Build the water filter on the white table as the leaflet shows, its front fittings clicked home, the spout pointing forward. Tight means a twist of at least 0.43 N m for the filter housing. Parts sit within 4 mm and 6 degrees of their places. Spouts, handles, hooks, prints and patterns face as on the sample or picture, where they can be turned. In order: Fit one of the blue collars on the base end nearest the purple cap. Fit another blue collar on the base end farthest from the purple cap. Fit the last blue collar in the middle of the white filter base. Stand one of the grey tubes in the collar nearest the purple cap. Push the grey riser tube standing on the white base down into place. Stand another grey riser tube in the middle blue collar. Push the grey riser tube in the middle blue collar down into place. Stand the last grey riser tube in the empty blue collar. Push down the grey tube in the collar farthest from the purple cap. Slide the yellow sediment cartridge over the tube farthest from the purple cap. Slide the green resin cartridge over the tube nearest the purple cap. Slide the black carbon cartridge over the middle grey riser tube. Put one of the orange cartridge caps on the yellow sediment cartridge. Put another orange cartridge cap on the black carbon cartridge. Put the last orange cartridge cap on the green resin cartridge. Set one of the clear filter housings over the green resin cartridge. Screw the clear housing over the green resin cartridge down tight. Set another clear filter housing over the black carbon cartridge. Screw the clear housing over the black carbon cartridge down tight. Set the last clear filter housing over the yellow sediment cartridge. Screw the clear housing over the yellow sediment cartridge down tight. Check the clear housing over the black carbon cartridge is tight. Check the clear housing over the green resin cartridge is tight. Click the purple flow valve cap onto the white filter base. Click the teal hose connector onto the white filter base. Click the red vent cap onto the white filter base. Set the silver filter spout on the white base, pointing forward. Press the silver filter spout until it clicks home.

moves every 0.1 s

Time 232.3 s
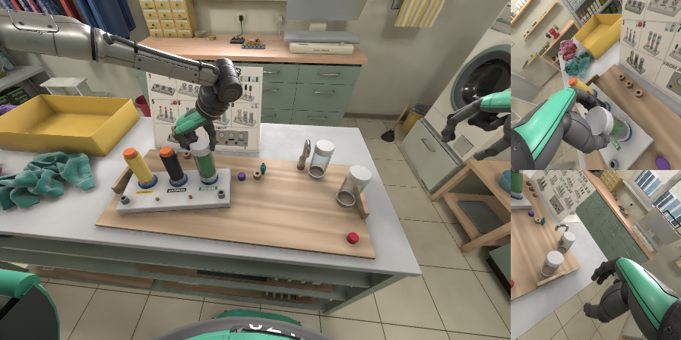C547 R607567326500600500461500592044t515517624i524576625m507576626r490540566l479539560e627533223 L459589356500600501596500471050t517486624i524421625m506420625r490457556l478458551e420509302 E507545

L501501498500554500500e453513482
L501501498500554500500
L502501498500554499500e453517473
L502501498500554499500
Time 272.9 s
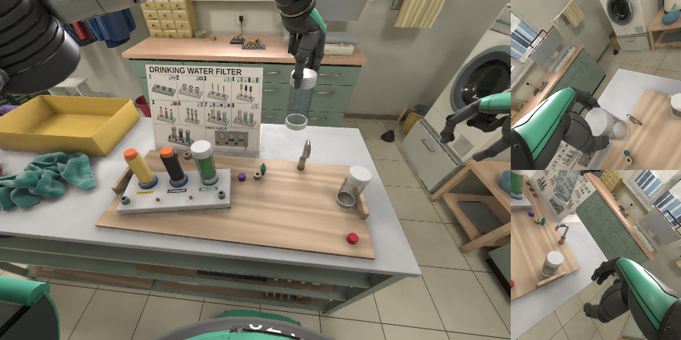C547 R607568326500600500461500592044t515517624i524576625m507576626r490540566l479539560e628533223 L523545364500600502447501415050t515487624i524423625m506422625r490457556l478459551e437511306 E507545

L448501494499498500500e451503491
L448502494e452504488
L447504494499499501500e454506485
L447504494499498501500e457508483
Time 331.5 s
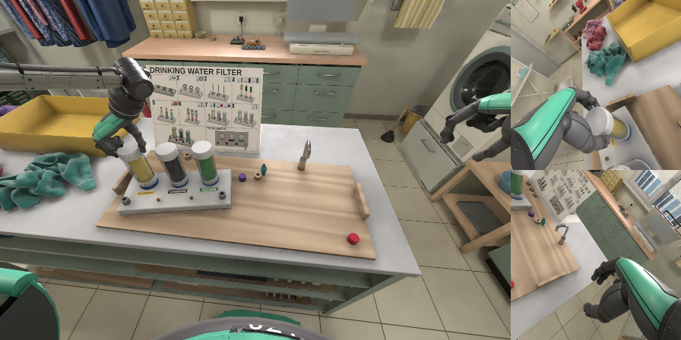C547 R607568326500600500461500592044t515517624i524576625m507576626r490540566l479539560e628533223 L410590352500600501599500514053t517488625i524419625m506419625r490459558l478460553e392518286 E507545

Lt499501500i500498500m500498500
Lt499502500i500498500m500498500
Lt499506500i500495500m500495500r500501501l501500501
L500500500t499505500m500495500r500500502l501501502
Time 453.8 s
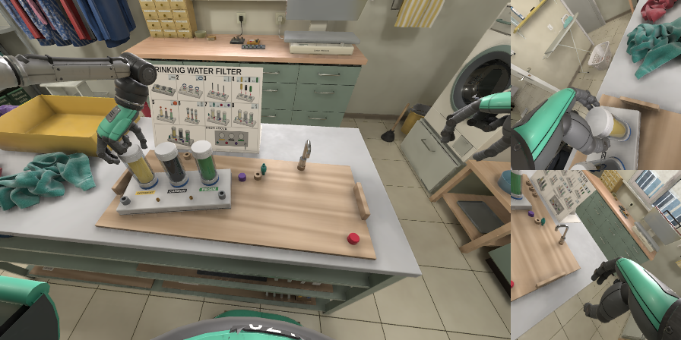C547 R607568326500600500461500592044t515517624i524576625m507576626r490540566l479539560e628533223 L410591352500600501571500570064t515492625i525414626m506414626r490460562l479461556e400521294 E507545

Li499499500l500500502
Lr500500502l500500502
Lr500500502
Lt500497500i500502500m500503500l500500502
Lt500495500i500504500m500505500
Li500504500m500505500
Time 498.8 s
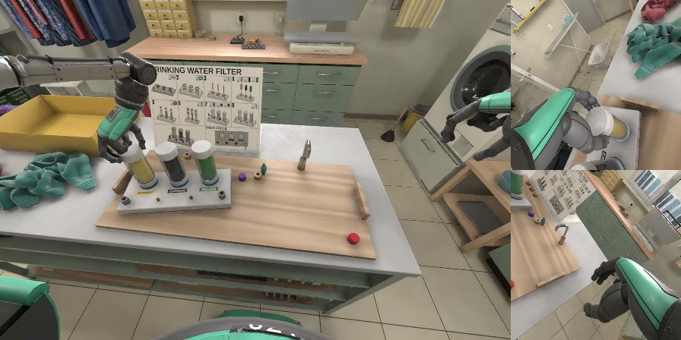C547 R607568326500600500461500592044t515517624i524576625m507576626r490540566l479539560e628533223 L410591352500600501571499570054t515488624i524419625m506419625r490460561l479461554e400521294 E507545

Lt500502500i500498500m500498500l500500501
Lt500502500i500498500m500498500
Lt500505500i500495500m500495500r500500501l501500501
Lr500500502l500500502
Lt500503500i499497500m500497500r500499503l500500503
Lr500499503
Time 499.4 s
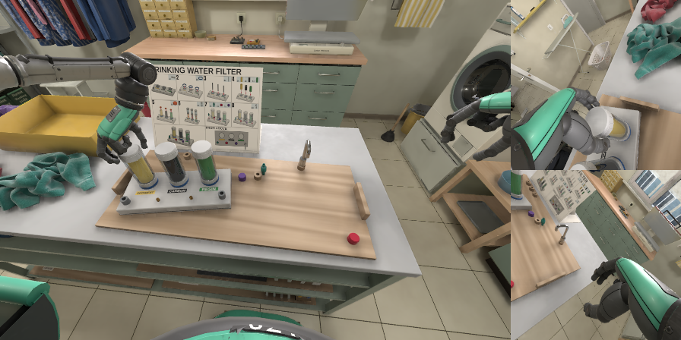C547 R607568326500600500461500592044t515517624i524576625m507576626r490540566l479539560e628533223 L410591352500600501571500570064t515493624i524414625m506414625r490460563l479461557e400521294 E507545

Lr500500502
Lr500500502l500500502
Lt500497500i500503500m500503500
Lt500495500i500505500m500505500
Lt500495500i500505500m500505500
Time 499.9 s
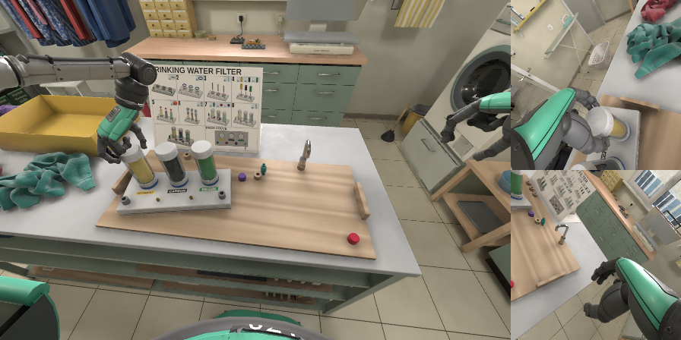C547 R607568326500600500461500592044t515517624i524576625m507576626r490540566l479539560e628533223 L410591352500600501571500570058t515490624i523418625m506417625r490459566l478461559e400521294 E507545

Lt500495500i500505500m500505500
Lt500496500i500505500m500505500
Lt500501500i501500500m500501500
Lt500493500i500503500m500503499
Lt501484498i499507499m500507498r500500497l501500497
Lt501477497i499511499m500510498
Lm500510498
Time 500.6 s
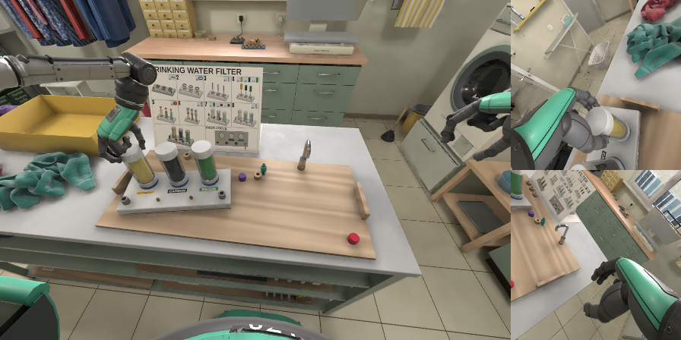C547 R607568326500600500461500592044t515517624i524576625m507576626r490540566l479539560e628533223 L410591352500600501571500570051t515486624i524420625m506420625r490459563l479461557e400521294 E507545

Lt501478496i499512498m500512497r500500497l501499497
hold
Lr500500497
Lt501483497i499509499m500509498l500500499
Lt500494500i500503500m500503500r500500501l500500501
Lt500501500i500499500m500499500
Lt500501500i500498500m500498500
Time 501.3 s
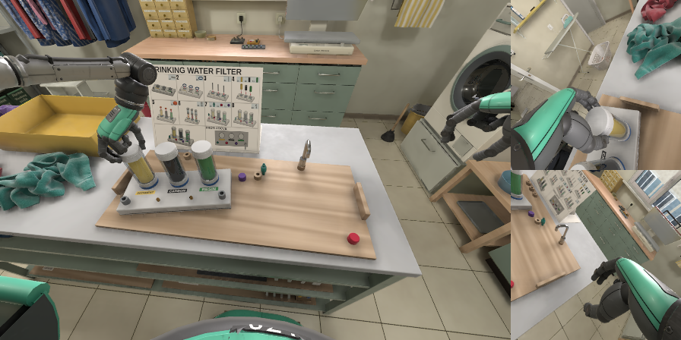C547 R607568326500600500461500592044t515517624i524576625m507576626r490540566l479539560e628533223 L410591352500600501571499570053t515487625i524420625m506419625r490459561l479460555e400521294 E507545

Lt500501500i500498500m500498500
Lt500502500i500498500m500498500
Lt500506500i500495500m500495500r500500501
Lt500505500r500500502l500500502
Lt500503500m500498500
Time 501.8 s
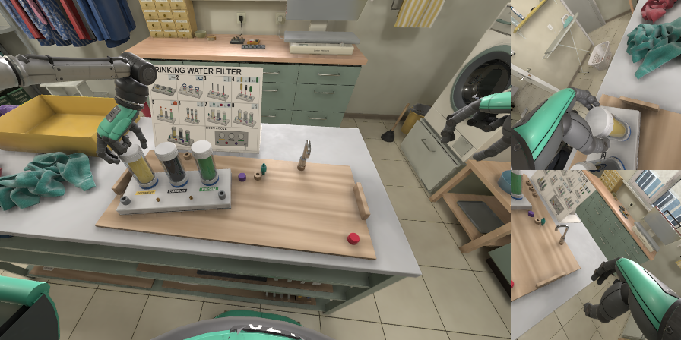C547 R607568326500600500461500592044t515517624i524576625m507576626r490540566l479539560e628533223 L410591352500600501571500570064t515493625i524414625m506414625r491459563l479460556e400521294 E507545

Lr500500502
Li499500500r500500502l500500502
hold
Lt500498500i500503500m500503500r500500502l500501502
Lt500496500i500505500m500505500
Lt500496500i500505500
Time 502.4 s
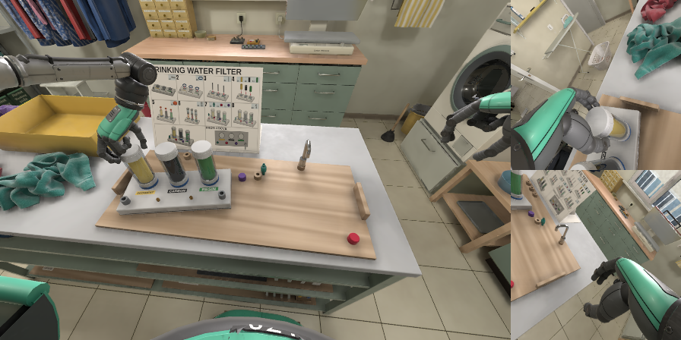C547 R607568326500600500461500592044t515517624i524576625m507576626r490540566l479539560e628533223 L410591352500600501571500570058t515491625i524417625m506417625r491459566l479461559e400521294 E507545

Lt500496500i500505500m500505500
Lt500496500i500505500m500505500
Lt500496500i500501500m501500500
Lt500499500m500501500
L501499500t500492499i499504500m500504499r500500499l500500499
Lt501484498i499509499m500509498r499500497l501500497
Lt501479496i499512498m500512497
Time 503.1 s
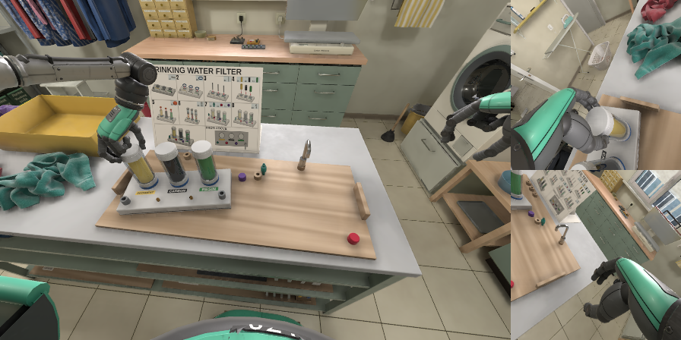C547 R607568326500600500461500592044t515517624i524576625m507576626r490540566l479539560e628533223 L410591352500600501571500570052t515486624i524420625m506420625r490459565l479461558e400521294 E507545

Lt501480497r500500497
Lt501478496i499513498m500513497r500500497l501499497
L500499500
Lr500500497
Lr500500497l500500498
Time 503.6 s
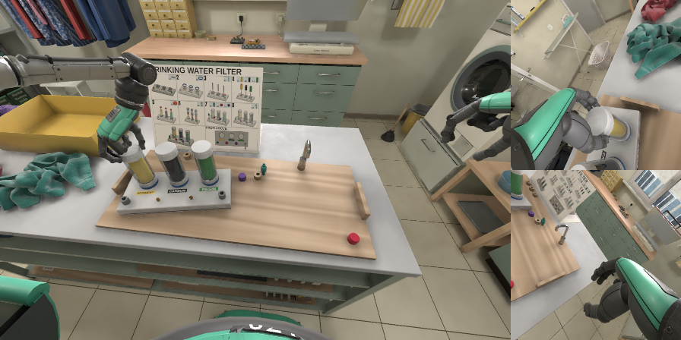C547 R607568326500600500461500592044t515517624i524576625m507576626r490540566l479539560e628533223 L410591352500600501571500570050t515486624i524421625m506421625r490460561l479460554e400521294 E507545

Lt501484498i499509499m500509498r500500498
Lt500494500i500503500m500503500r500500501l501500500
Lt500501500i500499500m500499500l500500501
L500500500t500501500i500499500m500499500
Lt500502500i500498500m500498500l500500501
Lt500502500i500498500m500498500
Lt500505500i500495500m500495500r500500501l501500501
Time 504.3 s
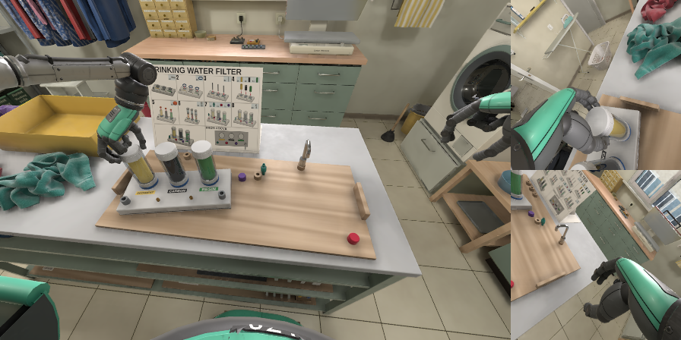C547 R607568326500600500461500592044t515517624i524576625m507576626r490540566l479539560e628533223 L410591352500600501571499570057t515489624i524418625m506417625r490460561l479460555e400521294 E507545

Lr500500502l500500502
Lt500503500
Li499499500r500500502
Lr500500502l500500502
L500499500
Lt500497500i500503500m500503500r500500503l500501503
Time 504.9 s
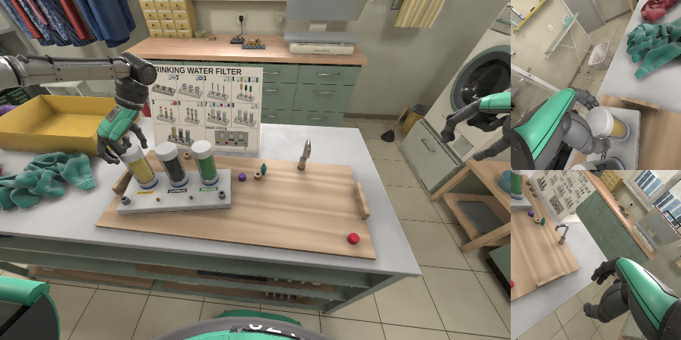C547 R607568326500600500461500592044t515517624i524576625m507576626r490540566l479539560e628533223 L410591352500600501571500570064t515493624i523414625m506414625r490460564l478460558e400521294 E507545

Lt500495500i500505500m500505500
Li500505500m500505500
Lt500496500i500505500m500505500
Lt500496500i500505500m500505500
Lt500496500i501500500m501500500
Li500502500m500502499
Lt501488499i499505500m500506499r500500497l501499498
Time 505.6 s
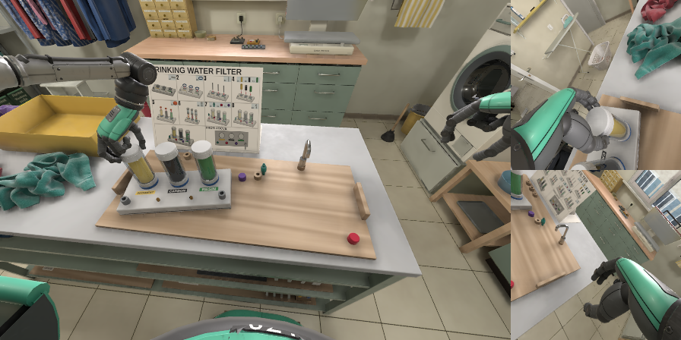C547 R607568326500600500461500592044t515517624i524576625m507576626r490540566l479539560e628533223 L410591352500600501571500570053t515487625i524420625m506419625r490460566l478461560e400521294 E507545

Lt501480497i499510499m500511498
Lt501479497i499511499m500511498l501499497
Lt501478496i499513498m500513497r500500497l501500497
hold
Lr500500497l500500498
Lr499500497l500500498
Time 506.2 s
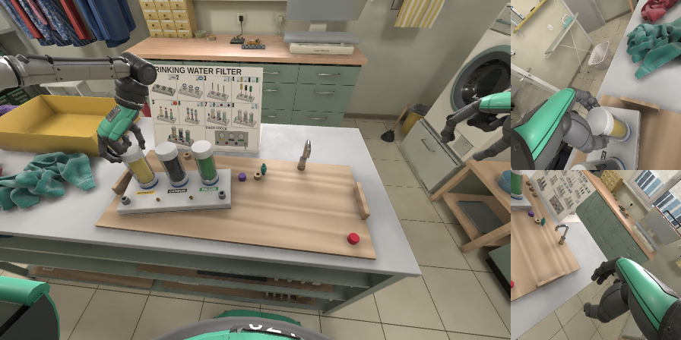C547 R607568326500600500461500592044t515517624i524576625m507576626r490540566l479539560e628533223 L410591352500600501571500570050t515486624i524421625m506421625r491460561l479460555e400521294 E507545

hold
Lt501483498i499509499m500509498r500500498
Lt500494500i500503500m500503500r500500501
Lt500501500i500499500m500499500l500500501
Lt500501500i500499500m500499500
Lt500502500i500498500m500498500r500500501
Lt500502500i500498500m500498500
Lt500505500i500494500m500495500r500500501l501500501
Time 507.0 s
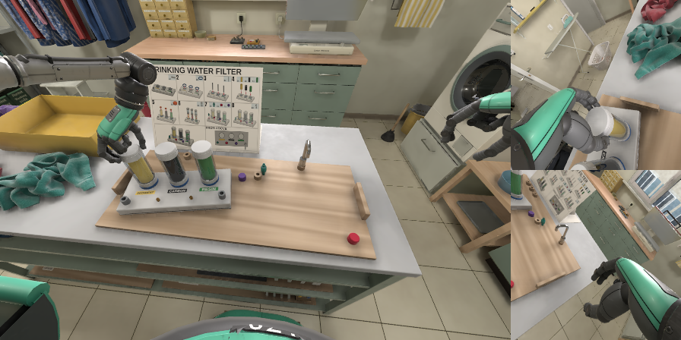C547 R607568326500600500461500592044t515517624i524576625m507576626r490540566l479539560e628533223 L410591352500600501571500570056t515489625i524418625m506418626r490460561l479460555e400521294 E507545

Lr500500502l500500502
Lt500503500i499497500
Lr500500502l500500502
Lr500500502l500500502
Lr500500502
Lt500498500i500502500m500503500r500500503l501500502
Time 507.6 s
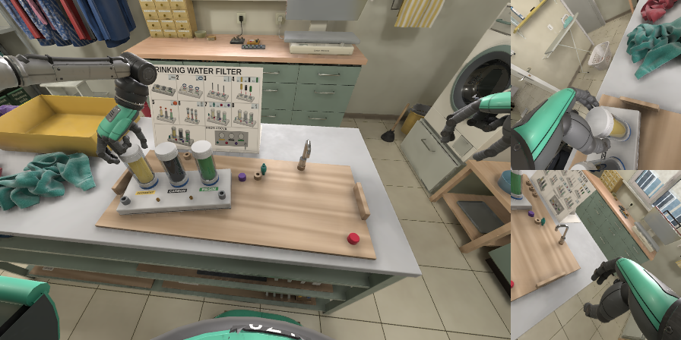C547 R607568326500600500461500592044t515517624i524576625m507576626r490540566l479539560e628533223 L410591352500600501571500570064t515493625i523414625m506414626r490460564l478461558e400521294 E507545

Lt500496500i500504500m500505500
Li500505500m500505500
Lt500496500i500505500m500505500
Lt500496500i500505500m500505500
Lt500496500i500505500m500501500
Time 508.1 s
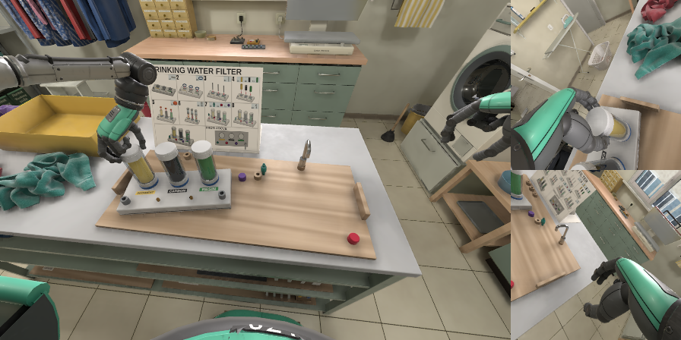C547 R607568326500600500461500592044t515517624i524576625m507576626r490540566l479539560e628533223 L410591352500600501571500570054t515488625i524420626m506419626r490460566l479461559e400521294 E507545

Lt500500499i500501500m500501500
Lt500492499i500503499m500505498r500499499l500500499
Lt501484498i499507499m500509498r500500497l500500497
Lt501478497i499511499m500511497
Lr500500497
Lt501478496i499512498m500513497r500500497l501500498
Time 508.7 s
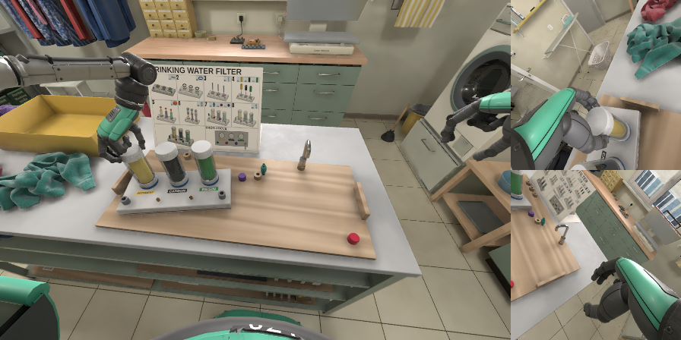C547 R607568326500600500461500592044t515517624i524576625m507576626r490540566l479539560e628533223 L410591352500600501571500570051t515486624i524421625m506420625r490460562l479461556e400521294 E507545

Li499512498l501499498
Lr500500497l500499498
Lr500500497l500500498
Lt501484498i499509499m500509498r500500498
Lt500494500i500503500m500503500r500500501l501500500
Lt500501500i500499500m500499500l500500501
Lt500501500i500499500m500499500
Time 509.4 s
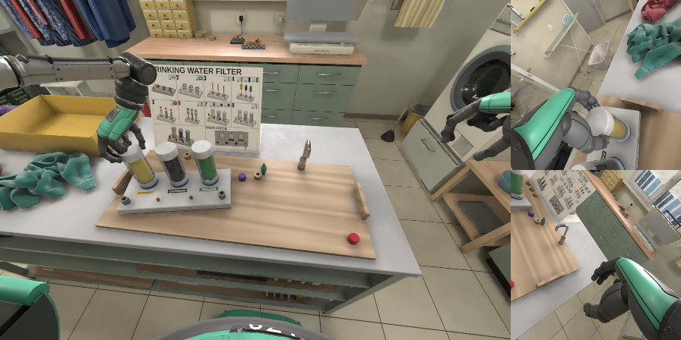C547 R607568326500600500461500592044t515517624i524576625m507576626r490540566l479539560e628533223 L410591352500600501571499570054t515488624i524419625m506419625r491460561l479460554e400521294 E507545

Lt500502500i500498500m500498500l500500501
Lt500502500i500498500m500498500
L500500500t500505500i500494500m500495500r500500501l501500501
Lt500504500i500495500r500500502l500500502
hold
Lr500500502
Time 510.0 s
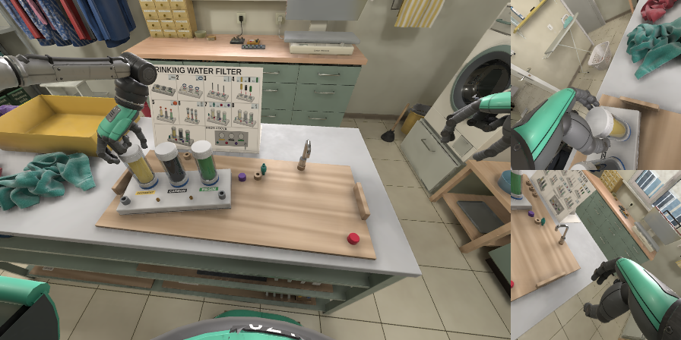C547 R607568326500600500461500592044t515517624i524576625m507576626r490540566l479539560e628533223 L410591352500600501571500570064t515493624i524414625m506414625r491460563l479460557e400521294 E507545

Lr499500502l500500502
hold
Lt500497500i499503500m500503500r500500503l500501503
Lt500495500i499505500m500505500
hold
Lt500495500i500505500m500505500
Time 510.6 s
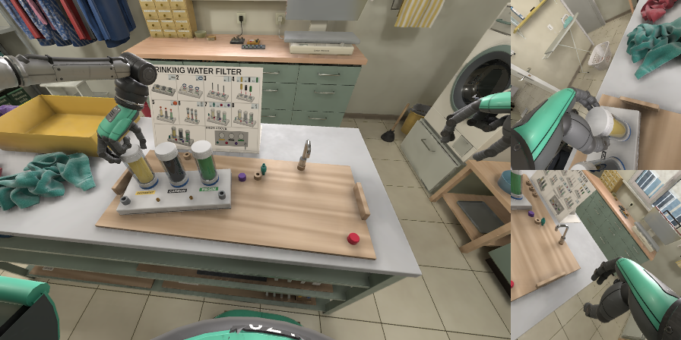C547 R607568326500600500461500592044t515517624i524576625m507576626r490540566l479539560e628533223 L410591352500600501571500570056t515489624i523418625m506418625r491460566l478461560e400521294 E507545

Lt500496500i500505500m500505500
Lt500496500i500505500m501500500
Lt500496500i500502500m500502499r500500499l500500499
Lt500487498i500505499m500506498r500500497l501500497
Lt501479497i499509499m500511498
Lt501478497i499510499r500500497
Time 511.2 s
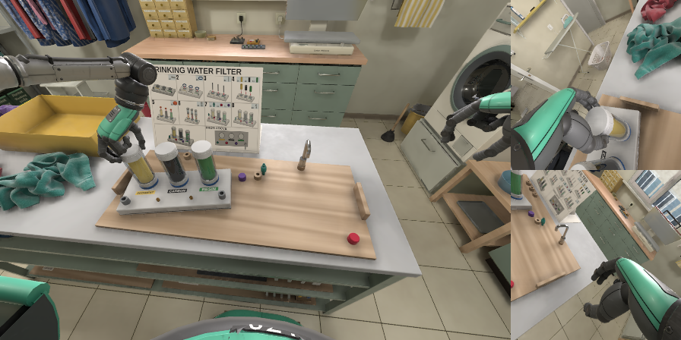C547 R607568326500600500461500592044t515517624i524576625m507576626r490540566l479539560e628533223 L410591352500600501571500570051t515486624i524420625m506420625r491460564l479461557e400521294 E507545

Lt501478496i499512498m500512497r500500497l501500497
hold
Lm500512497r500500497
Li499511499r499500497l500500498
hold
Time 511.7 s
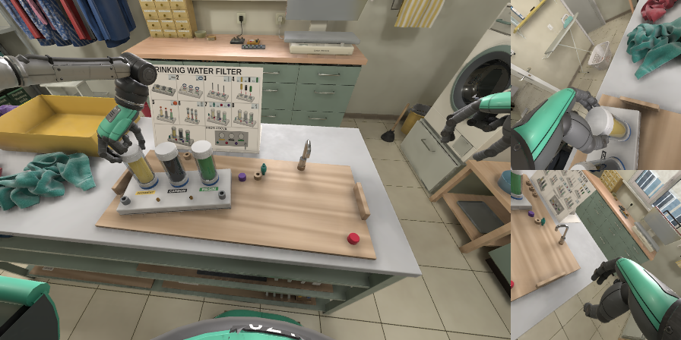C547 R607568326500600500461500592044t515517624i524576625m507576626r490540566l479539560e628533223 L410591352500600501571499570050t515486624i524421625m506420625r491460560l479461554e400521294 E507545

Lt501483497i499508499m500509498r500500498
Lt500494500i500503500m500503500r500500501l501500500
Lt500501500i500499500m500499500l501500501
Lt500501500m500499500
Lt500501500i500498500m500498500r500500501l500500501
Lt500502500i500498500m500498500
Lt500506500i500495500m500495500r500500501l500500501
Lt500505500m500495500r500499503l500500502
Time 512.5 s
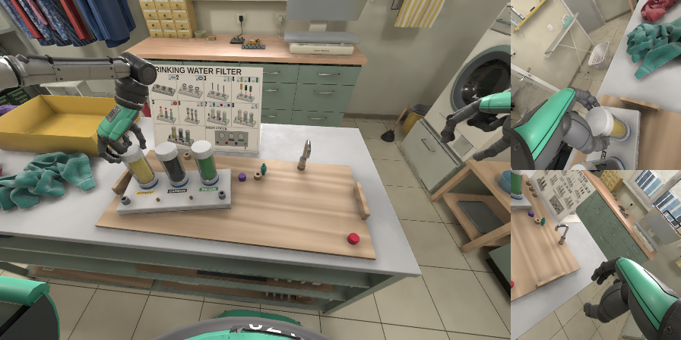C547 R607568326500600500461500592044t515517624i524576625m507576626r490540566l479539560e628533223 L410591352500600501571500570058t515490624i524417625m506417625r491461561l479461555e400521294 E507545

Lt500503500m500497500r500499504l500500503
Ll500500503
hold
Lr499500502l500500502
Lt500497500i499503500m500503500
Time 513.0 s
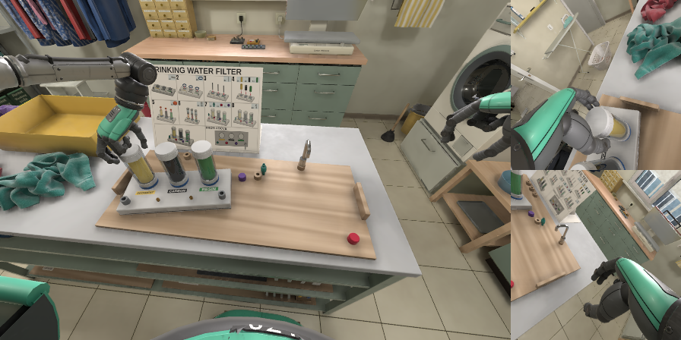C547 R607568326500600500461500592044t515517624i524576625m507576626r490540566l479539560e628533223 L410591352500600501571500570064t515493624i524414625m506413625r490460565l479461559e400521294 E507545

Lt500495500i499505500m500505500
Lt500495500
Lt500495500i500505500m500505500
Lt500496500i500505500m500505500
Lt500501500i501500500m500501500
Lt500493499i500503499m500503499r500500499l500500499
Lt501484498i499507499m500506498r500500497l501500497
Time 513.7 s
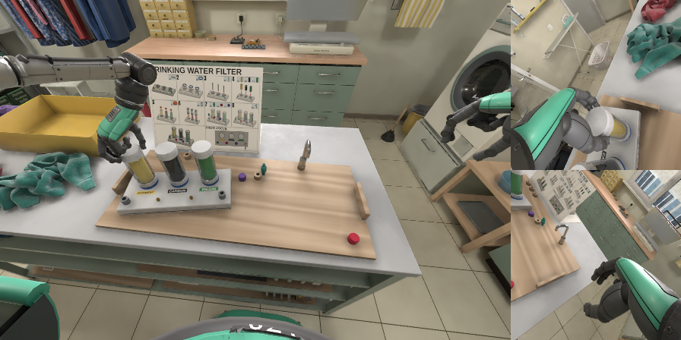C547 R607568326500600500461500592044t515517624i524576625m507576626r490540566l479539560e628533223 L410591352500600501571500570054t515488624i524420625m506419625r490460566l478461559e400521294 E507545

Lt501477497i499510499m500510498
Lt501479497i499510499r500500497
Lt501478496i499512499m500512498r500500497l501499498
Ll501500498
Lr500500497l500500498
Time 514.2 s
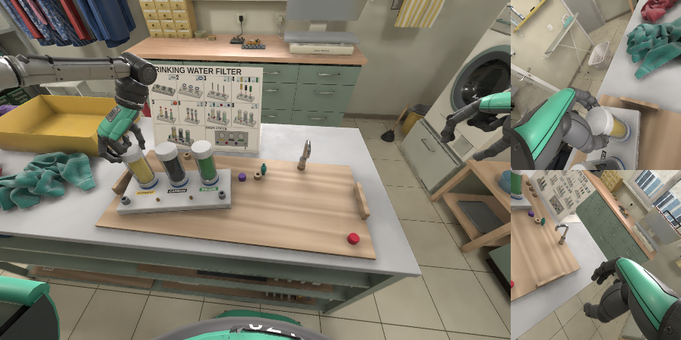C547 R607568326500600500461500592044t515517624i524576625m507576626r490540566l479539560e628533223 L410591352500600501571500570050t515486624i524421625m506420625r490460561l479460555e400521294 E507545

Lt501483498i499509499m500509498l500500499
Lt500494500i500503500m500503500r500499500
Lt500501500i500499500m500499500r500500502l500500501
Lt500501500i500498500m500498500
Lt500501500i500498500m500498500r500500501
Lt500502500i500498500m500498500
Lt500505500i500495500m500495500r500500501l501500501
L500500500r500500502l501500502
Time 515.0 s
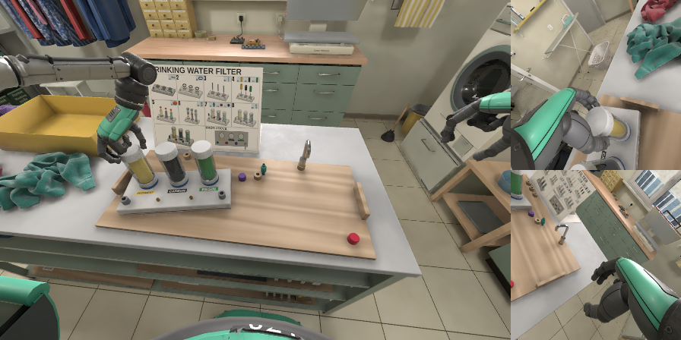C547 R607568326500600500461500592044t515517624i524576625m507576626r490540566l479539560e628533223 L410591352500600501571500570060t515491625i524416626m506415625r490460562l479461556e400521294 E507545

Lm500497500l501501502
Lt500501500r500500502l500500502
Lr500500502l500500502
hold
Lt500498500i499503500m501503500r500500502
Lt500496500i499505500m501505500l500500501
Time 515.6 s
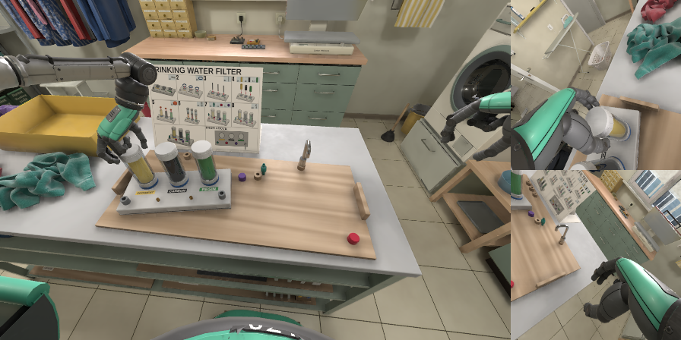C547 R607568326500600500461500592044t515517624i524576625m507576626r490540566l479539560e628533223 L410591352500600501571500570062t515492625i524415625m506415625r490460566l479461559e400521294 E507545

Lt500496500i500505500m500505500
Lt500496500i500505500m500505500
Lt500496500i500505500m500505500
Lt500496500i500505500m500500499
Lt500499500i500501500m500501500
Lt500492499i500503499m500505499r500499498l500500499
Lt501483498i499508499m500509498r500500497l501500497
